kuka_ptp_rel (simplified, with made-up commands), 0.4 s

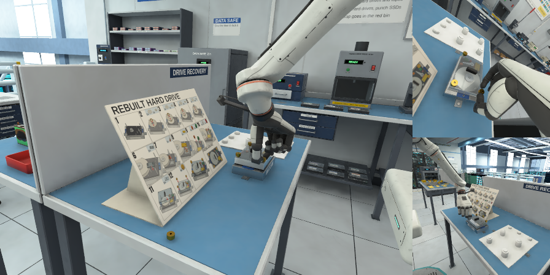R joints -6 23 117 -62 73 117, 510 -90 53, -1 -3 -100, -24 -97 3, 8, tips 24 46 154, 25 87 157, 9 62 101, -14 58 88, -30 55 80. Torso joints 590. Base. Camera 341 658 369, 43 -85 -31, -88 -47 4

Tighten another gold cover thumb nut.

PTP_REL {A1 2.31, A2 -10.30, A3 15.60, A4 -16.56, A5 -25.47, A6 -3.27}
GRIP(7.9)
SET_middle({middle_x 0.0, middle_y 0.0, middle_z 5.4})
SET_ring({ring_x 0.0, ring_y 0.5, ring_z 4.4})
